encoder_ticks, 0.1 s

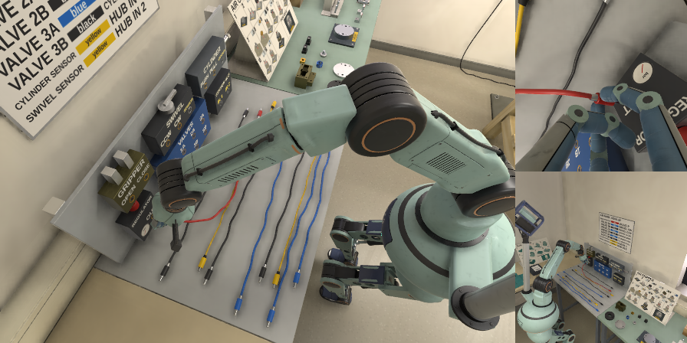R joints -25 39 75 -19 41 36, 611 247 91, 34 -1 -94, 94 1 34, 17, tips 0 28 102, 11 1 143, -11 2 143. Torso joints 216. Base. Camera 312 435 787, 17 -49 -86, -94 -34 1
1768,2488,2898,1831,2511,2459,17,0,28,102,11,1,143,-11,2,143,216,0,0,2048

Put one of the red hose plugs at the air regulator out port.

1770,2514,2880,1826,2496,2463,14,0,28,101,-9,1,131,8,0,132,216,0,0,2048
